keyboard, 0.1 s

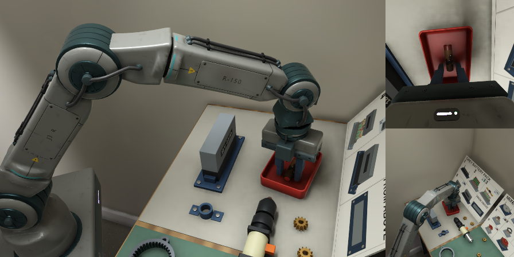R 142 579 519, 1 100 1, 84 0 -54, 30. Camera 604, -8 63 77, 99 13 0

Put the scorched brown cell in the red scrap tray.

> r2
